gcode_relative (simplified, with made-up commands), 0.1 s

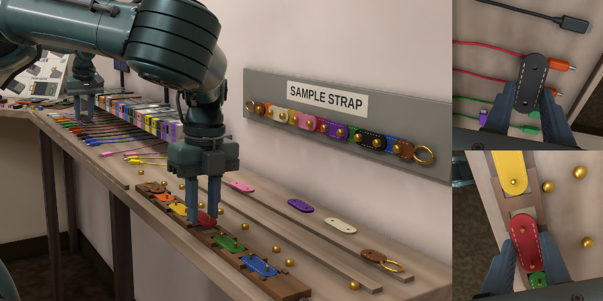R 354 -260 26, -4 0 -100, 100 0 -4, 27. L 400 624 42, -1 20 -98, -100 -1 1, 28. Base. Camera -37 -1026 359, 48 84 -25, 87 -50 0

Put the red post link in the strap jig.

T1 G91 G1 X-0.1 Y-0.4 Z-3.7 A0.0 B0.5 C0.0 S20.3
T2 G91 G1 X-1.4 Y-22.9 Z0.8 A-0.9 B-0.1 C0.0 S27.1
